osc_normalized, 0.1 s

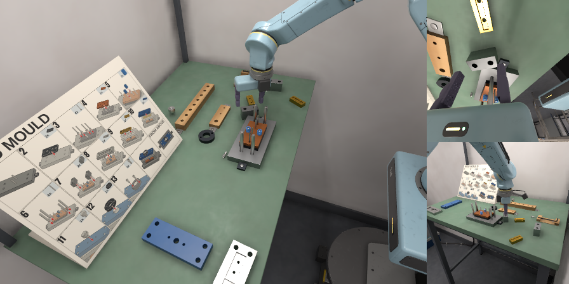R 610 -91 65, 0 0 -100, -84 -54 0, 65. Camera 440 576 570, 33 -62 -71, -91 -41 -6

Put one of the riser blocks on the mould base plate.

[0.000, 0.003, -0.056, 0.000, 0.000, 0.000, -0.80]
